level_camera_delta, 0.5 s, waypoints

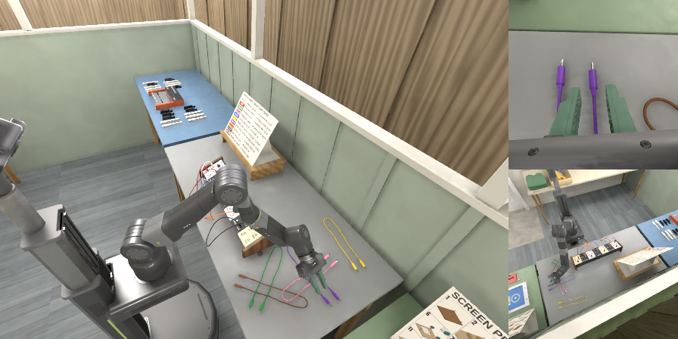R 282 965 434, 42 70 -58, -81 0 -59, 26. Base. Camera 1012, 2 65 76, 100 -2 0

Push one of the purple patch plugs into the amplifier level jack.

R506511492500500500495 B500500500
